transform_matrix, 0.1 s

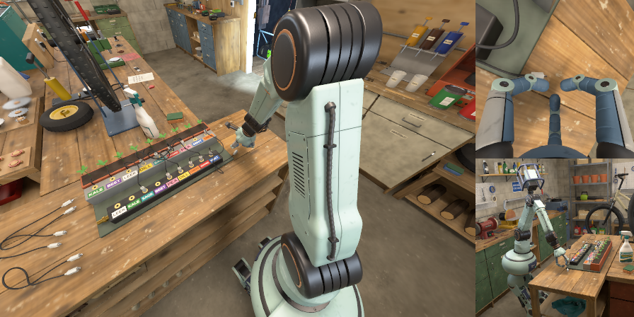R 474 -175 938, 46 -4 -89, 5 -100 7, 20, tips 0 -18 132, 16 9 133, -15 9 132. Base. Camera 34 165 1510, 50 -37 -78, -60 -80 0
matrix: 0.888 0.047 0.457 0.474 0.074 -0.996 -0.041 -0.175 0.454 0.071 -0.888 0.938; gripper: 0.020; thumb: 0.000 -0.018 0.132; index: 0.016 0.009 0.133; middle: -0.015 0.009 0.132
base: 0.000 0.000 0.000

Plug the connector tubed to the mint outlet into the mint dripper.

matrix: 0.878 0.283 0.387 0.477 0.258 -0.959 0.115 -0.171 0.404 -0.001 -0.915 0.938; gripper: 0.021; thumb: 0.000 -0.019 0.132; middle: -0.016 0.009 0.133
